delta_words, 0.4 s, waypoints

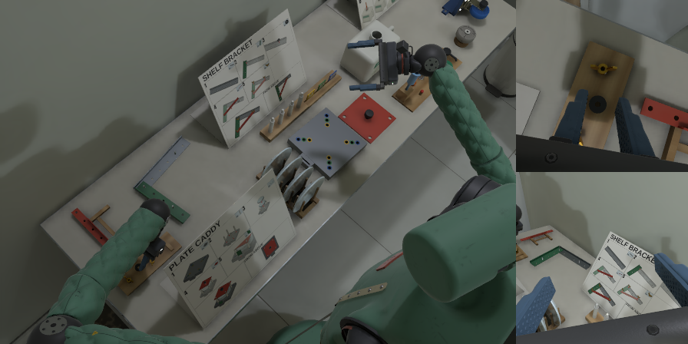R 383 1201 942, -96 29 5, -6 -35 94, 110. L -208 1586 475, -27 88 -39, -82 0 57, 32. Base. Camera 1649, 9 89 44, 100 -10 0

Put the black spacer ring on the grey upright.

L down 39 near 2 tipaway 1 B500500500
